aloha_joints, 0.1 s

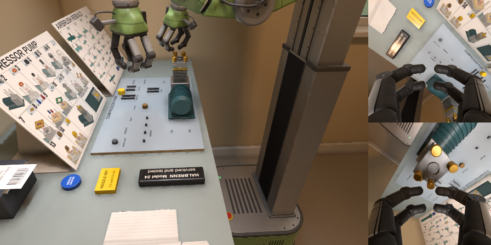R joints -34 -37 69 79 110 140 112, 389 -74 1011, 17 -20 -96, 74 67 -1, 21, tips 19 -19 131, 18 18 131, -18 15 129, -18 -15 130. L joints 6 -13 68 61 113 155 -122, 491 238 1049, 0 0 -100, 65 -76 0, 15, tips 19 15 131, 18 -16 131, -18 -15 130, -18 15 130. Torso joints 847. Base. Camera 389 846 1278, -4 -83 -55, -100 5 0
[0.099, -0.230, 1.182, 1.067, 1.980, 2.713, -2.125, 0.12, 0.019, 0.015, 0.131, 0.018, -0.016, 0.131, -0.018, -0.015, 0.130, -0.018, 0.015, 0.130, -0.586, -0.644, 1.204, 1.385, 1.920, 2.438, 1.956, 0.17, 0.019, -0.019, 0.131, 0.018, 0.018, 0.131, -0.018, 0.015, 0.129, -0.018, -0.015, 0.130, 0.847, 0.000, 0.000, 0.000]

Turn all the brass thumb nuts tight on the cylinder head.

[0.098, -0.232, 1.183, 1.069, 1.979, 2.714, -2.125, 0.12, 0.019, 0.015, 0.131, 0.018, -0.016, 0.131, -0.018, -0.015, 0.130, -0.018, 0.015, 0.130, -0.558, -0.715, 1.250, 1.430, 2.040, 2.381, 1.655, 0.16, 0.018, -0.019, 0.130, 0.018, 0.019, 0.130, -0.018, 0.019, 0.130, -0.018, -0.019, 0.130, 0.847, 0.000, 0.000, 0.000]
